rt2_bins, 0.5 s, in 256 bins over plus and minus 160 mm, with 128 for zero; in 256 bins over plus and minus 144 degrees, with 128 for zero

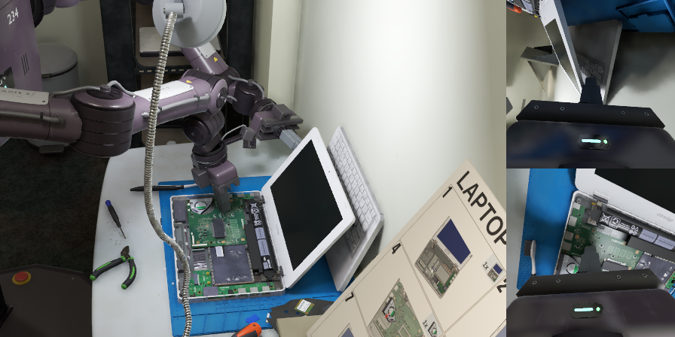R 469 160 26, 21 4 -98, 70 -71 12, 0. L 612 275 118, 73 -67 -13, 63 73 -25, 0. Base. Camera 718 -893 916, -14 79 -59, 98 21 4

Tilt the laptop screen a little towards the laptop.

0 128 128 128 128 128 128 255 99 117 142 128 128 128 249 128 128 128
